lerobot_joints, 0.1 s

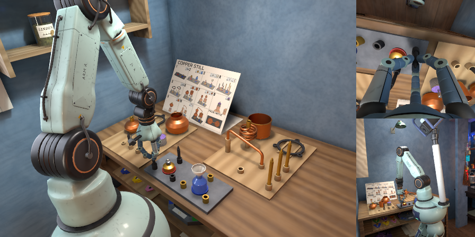R joints 69 26 134 19 19 -67, 94 -323 859, -3 1 -100, 94 -34 -3, 7, tips 0 -12 146, 10 5 146, -9 5 146. Torso joints 274. Base. Camera -579 149 1472, 64 -59 -49, -71 -70 -8
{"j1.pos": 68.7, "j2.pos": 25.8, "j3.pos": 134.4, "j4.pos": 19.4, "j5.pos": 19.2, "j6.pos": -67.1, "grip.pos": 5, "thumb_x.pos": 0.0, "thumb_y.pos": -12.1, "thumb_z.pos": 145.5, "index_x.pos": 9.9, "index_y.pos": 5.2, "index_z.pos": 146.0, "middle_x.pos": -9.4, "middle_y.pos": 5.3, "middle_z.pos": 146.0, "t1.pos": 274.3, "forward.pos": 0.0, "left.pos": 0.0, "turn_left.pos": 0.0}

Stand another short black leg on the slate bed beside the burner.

{"j1.pos": 68.7, "j2.pos": 25.8, "j3.pos": 134.4, "j4.pos": 19.4, "j5.pos": 19.2, "j6.pos": -67.1, "grip.pos": 4, "thumb_x.pos": 0.0, "thumb_y.pos": -13.3, "thumb_z.pos": 145.5, "index_x.pos": 10.9, "index_y.pos": 6.1, "index_z.pos": 146.0, "middle_x.pos": -10.4, "middle_y.pos": 6.3, "middle_z.pos": 146.0, "t1.pos": 274.3, "forward.pos": 0.0, "left.pos": 0.1, "turn_left.pos": 0.0}
